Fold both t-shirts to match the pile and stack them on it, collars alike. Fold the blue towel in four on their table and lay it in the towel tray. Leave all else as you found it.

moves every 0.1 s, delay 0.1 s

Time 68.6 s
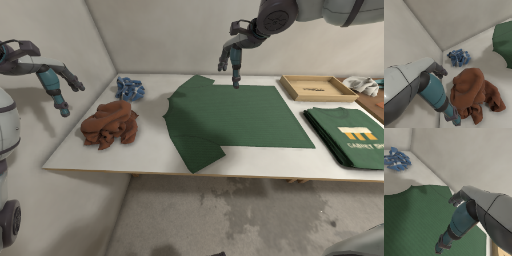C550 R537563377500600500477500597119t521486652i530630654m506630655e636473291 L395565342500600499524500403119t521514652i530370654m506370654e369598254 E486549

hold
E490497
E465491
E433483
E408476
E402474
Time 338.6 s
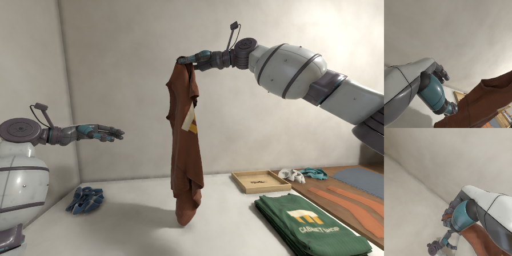C508 R489449390409518464463500593000t521546653i531561655m505559653e607508311 L416526383596526514514500401075t521490653i530395654m506395654e396606289 E492508

R502497492500491500500
R502498492500492500500e491507507
R503498492500492500500e490509508
R503499492500492500500e488509509
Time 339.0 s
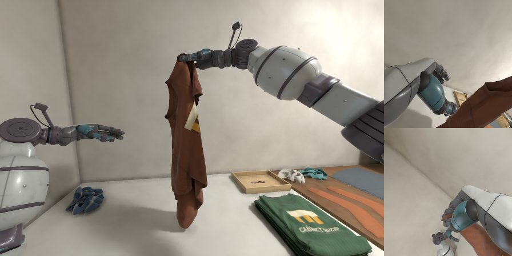C508 R490448386413518455454500589000t521546653i531561655m505559653e604509313 L416526383596526514514500401075t521490653i530395654m506395654e397606289 E492508

R503498493500491500500e487507508
R502498493500491500500e486506508
R501497492500491500500e486505507
R502499493500492500500e486506507
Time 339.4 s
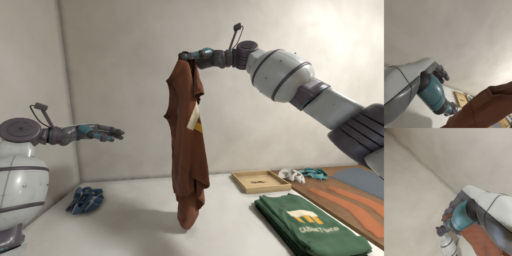C508 R491448382419518444443500582000t521546653i531561655m505559653e598513317 L416526383596526514514500401075t521490653i530395654m506395654e396606289 E492508

R502499493500492500500e486504507
R502499493500492500500e485505507
R502498492500491500500e485502506
R501499493500491500500e483503506
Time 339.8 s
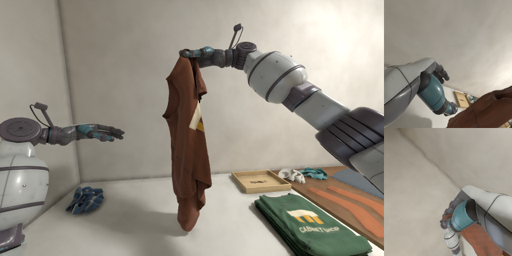C508 R493447379426517435434500575000t521546653i531561655m505559653e592515320 L416525383596526514514500401075t521490653i530395654m506395654e396606289 E492508

R501498493500492500500
R501500493500492499500
R502498492500491500500
R502498492500491500500
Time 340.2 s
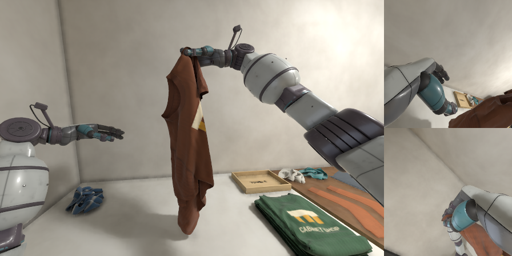C508 R494447375434518427426500567000t521546653i531561655m505559653e587514321 L416525383596526514514500401075t521490653i530395654m506395654e396606289 E492508

R501499492500492500500e483501506
R501499493500492500500e483501505
R501500493500492500500e483500505
R501500493500491500500e485496502
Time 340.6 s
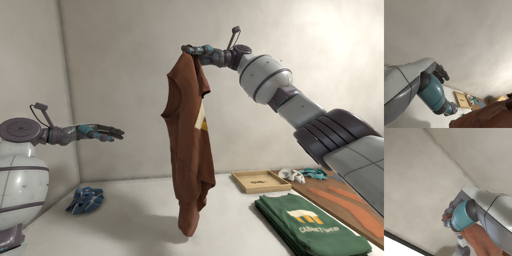C508 R494446372443517420419500558000t521546653i531561655m505559653e581515323 L416526383596526514514500401075t521490653i530395654m506395654e396606289 E492508

R501500493500491500500e486494501
R501499493500492499500e485494501
R501499493500492499500e485495500
R500499492500492500500e487495501
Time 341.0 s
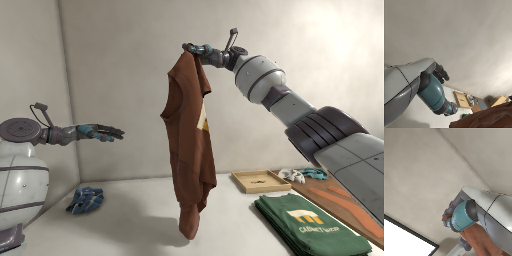C508 R496446369452517414413500548000t521546653i531561655m505559653e575513324 L416526383596526514514500401075t521490653i530395654m506395654e396606289 E492508

R500499493500492500500
R501499493500492500500
R500500494501493500500
R500500495501494500500
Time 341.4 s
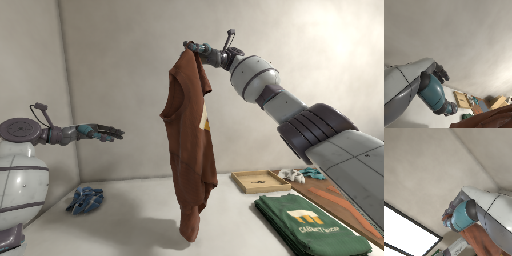C508 R496446366461517410408500540000t521546653i531561655m505559653e572512324 L416526383596526514514500401075t521490653i530395654m506395654e396606289 E492508

R500500495500494500500
R500500496500495499500
R500500497500496499500e489498500
R500499497500497500500e490501501
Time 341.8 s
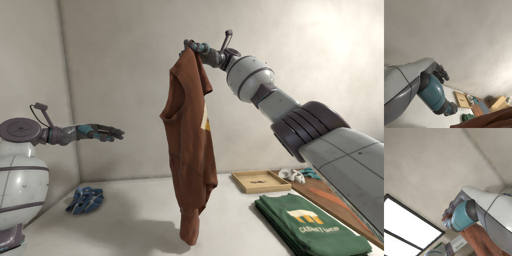C508 R496446364469518407405500532000t521546653i531561655m505559653e567510324 L416526383596526514514500401075t521490653i530395654m506395654e396606289 E492508

Re494503501
R500500500500499500500
hold
R501500499
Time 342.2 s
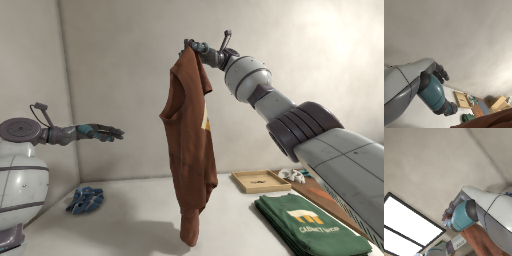C508 R496446363471517406405500530000t521546653i531561655m505559653e565511325 L416526383596526514514500401075t521490653i530395654m506395654e396606289 E492508

hold
hold
hold
hold
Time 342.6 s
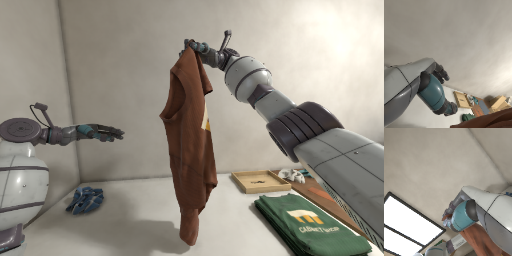C508 R497446363471517406404500530000t521546653i531561655m505559653e565511325 L416526383596526514514500401075t521490653i530395654m506395654e396606289 E492508

hold
hold
hold
hold
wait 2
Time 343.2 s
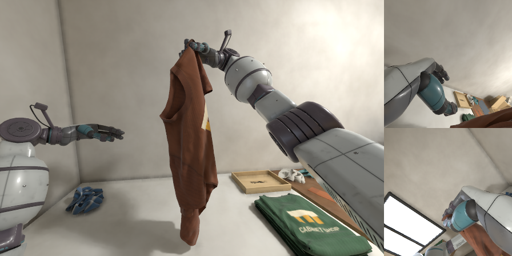C508 R497446363471517406404500530000t521546653i531561655m505559653e565511325 L416526383596526514514500401075t521490653i530395654m506395654e396606289 E492508

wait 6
Le484499491
Le469497483
Le463495478
Le464492478
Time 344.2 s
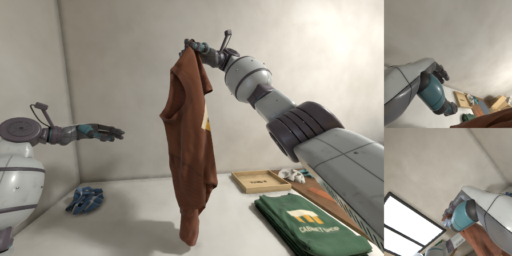C508 R497446363471517406405500530000t521546653i531561655m505559653e565511325 L417525383596526513514500401075t521490653i530395654m506395654e387604283 E492508

Le465490478
Le466489478
Le467487478
Le468484478
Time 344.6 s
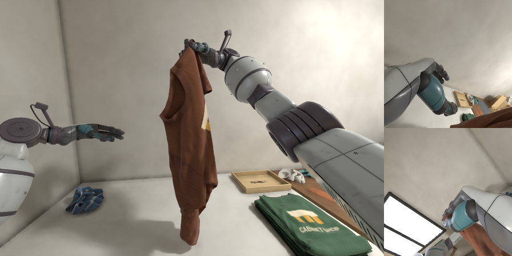C508 R497446363471517406405500530000t521546653i531561655m505559653e565511325 L417525383596527513514500401075t521490653i530395654m506395654e373599274 E492508

Le469482478
Le471480479
Le473479480
Le475478481
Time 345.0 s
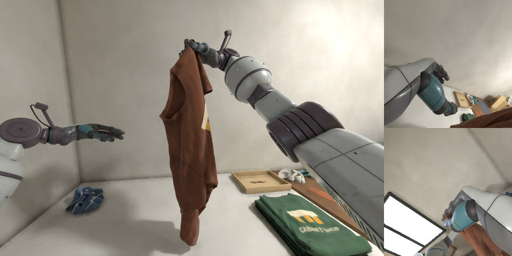C508 R497446363471517406404500530000t521546653i531561655m505559653e565511325 L417525383596526513514500401075t521490653i530395654m506395654e361592266 E492508

L500501500e476477481
Le478476482
Le484482486
hold
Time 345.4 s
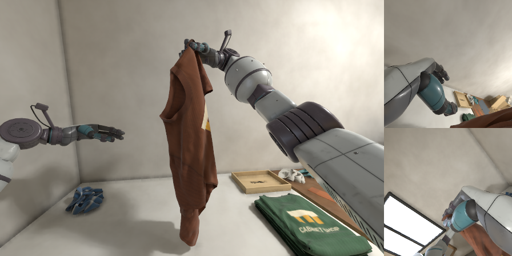C508 R497446363471517406404500530000t521546653i531561655m505559653e565511325 L417526383596526513514500401075t521490653i530395654m506395654e354584261 E492508

hold
hold
hold
hold
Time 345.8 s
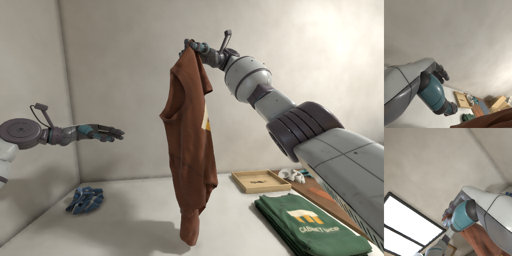C508 R497446363471517406404500530000t521546653i531561655m505559653e565511325 L417526383596526514514500401075t521490653i530395654m506395654e352582259 E492508

L502499497t500496500i500504500m500503500
L504499495t500492500i500507500m500507500
L509499491t500489500i500510500m500510500
L514498487t500489500i500511500m500511500
L519498482t500490500i500511500m500511500
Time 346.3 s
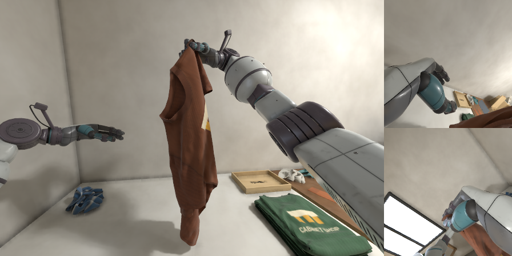C508 R497446363471517406404500530000t521546653i531561655m505559653e565511325 L418525381596526514514500401062t521483653i530401654m506401654e351582258 E492508

L523498480t500491500i500505500m500505500
L525498480t500498500i500505500m500505500
L526498481t500497500
L527499483m500501500
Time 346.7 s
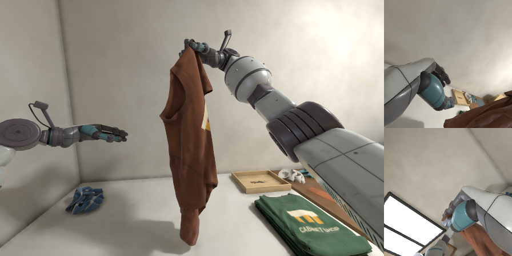C508 R497446363471517406404500530000t521546653i531561655m505559653e565511325 L429524372596526514515500401041t522473653i530412655m506411654e349583254 E492508

L529500485t500490498i500506499m500503499
L529501487t500499500i501500500m499500500e499498500
L530501488i500499500m500501500
L530501489
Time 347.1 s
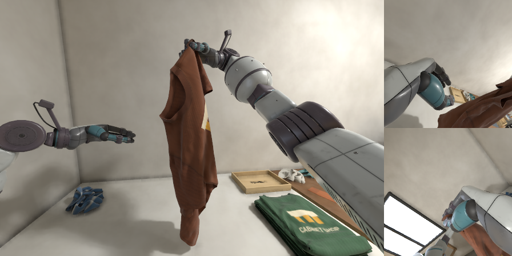C508 R497446363471517406404500530000t521546653i531561655m505559653e565511325 L440524366596526514514500401034t522468653i530415654m506413654e349582253 E492508

L531501490
L531503491
L531504493
L531505494
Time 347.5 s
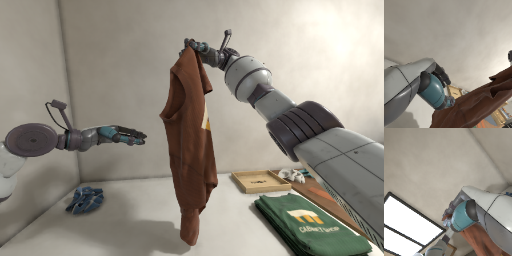C508 R497446363471517406404500530000t521546653i531561655m505559653e565511325 L452525363596526514514500401037t521471653i530413654m506413654e350583256 E492508

L531504495
L527505496
L523504498
L515503499
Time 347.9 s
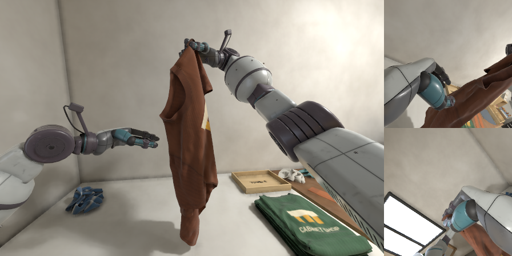C508 R497446363471517406404500530000t521546653i531561655m505559653e565511325 L465527361596526514514500401037t521471653i530413654m506413654e355585262 E492508

L510502499e503499504
hold
hold
L500500500
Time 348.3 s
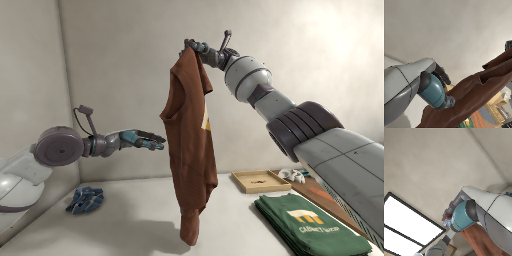C508 R497446363471517406404500530000t521546653i531561655m505559653e565511325 L469528361596526514514500401037t521471653i530413654m506413654e355585263 E492508

hold
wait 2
L503500500
L507501501
L511502502
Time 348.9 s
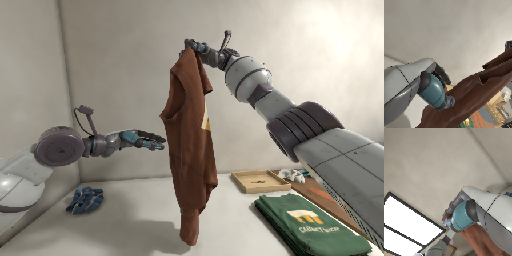C508 R497446363471517406404500530000t521546653i531561655m505559653e565511325 L470528361596526514514500401037t521471653i530413654m506413654e356585264 E492508

L514503502
L515504502
L516504502
L516503503
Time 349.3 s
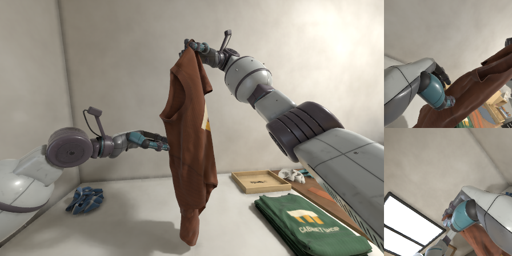C508 R497446363471517406404500530000t521546653i531561655m505559653e565511325 L475530362596526514514500401037t521471653i530413654m506413654e360587267 E492508

L515503502
L512502502
L509502501
hold
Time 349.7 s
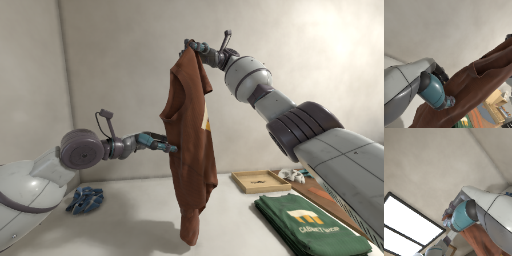C508 R497446363471517406404500530000t521546653i531561655m505559653e565511325 L480531363596526514514500401037t521471653i530413654m506413654e362588270 E492508

hold
L500500500
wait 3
Lt500498500
Lt500495500i500504500m500504500
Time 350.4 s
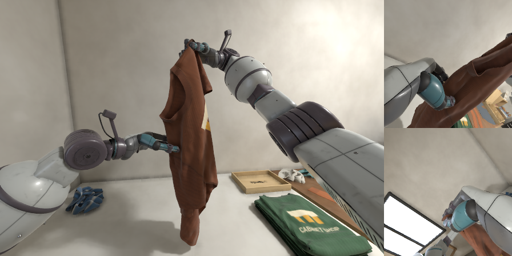C508 R497446363471517406404500530000t521546653i531561655m505559653e565511325 L482531363596526514514500401037t521471653i530413654m506413654e363588271 E492508

Lt500495500
Lt500495500i500504500m500504500
Lt500496500i500504500m500504500
Lt500496500i500504500m500504500
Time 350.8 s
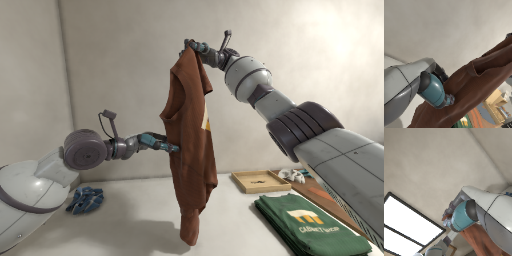C508 R497446363471517406404500530000t521546653i531561655m505559653e565511325 L482531363596526514514500401026t522464653i530418654m506418654e363588271 E492508

Lt500496500i500504500m500504500
Lt500495500i500504500m500504500
Lt500495500i500504500m500504500
Lt499495500i500504500m500504500
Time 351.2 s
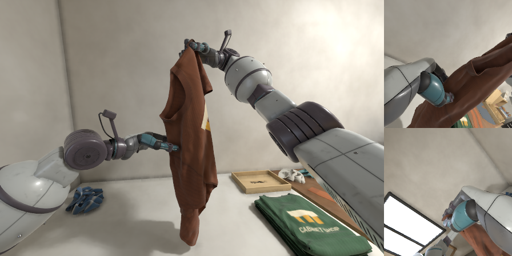C508 R497446363471517406404500530000t521546653i531561655m505559653e565511325 L482531363596526514514500401015t522459653i530423654m506423654e363588271 E492508

Lt499495500i500504500m500504500
Lt500495500i500504500m500504500
Lt500495500i500505500m500504500
Lt500495500i500505500m500504500
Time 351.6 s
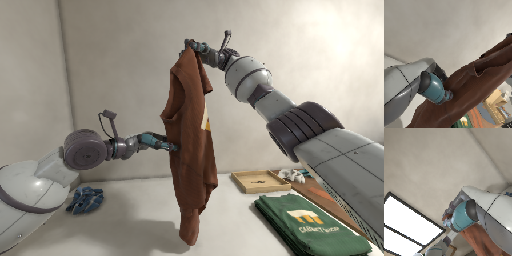C508 R497446363471517406404500530000t521546653i531561655m505559653e565511325 L482531363596526514514500401005t521453654i530428655m506428654e363588271 E492508

Lt500495500i500505500m500504500
Lt500495500i500505500m500504500
Lt500493499i500506500m500505500
Lt500493499i500507499m500505500
